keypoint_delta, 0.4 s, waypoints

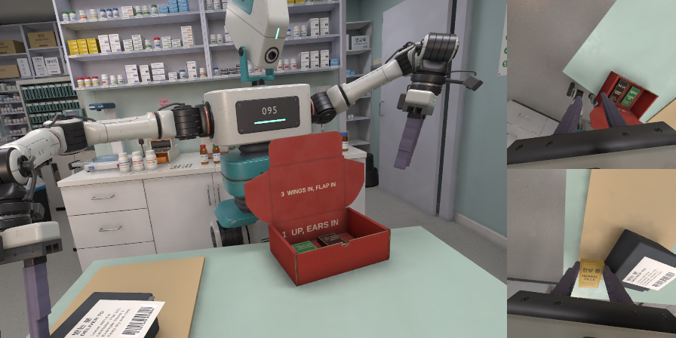R -363 311 319, 12 93 -35, 99 -8 12, 56. L 350 181 662, -23 97 4, -60 -11 -79, 46. Base. Camera 1242, -2 24 97, 100 9 0

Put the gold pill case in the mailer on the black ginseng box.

R522447507494500505486500488 L500500500 B500500500
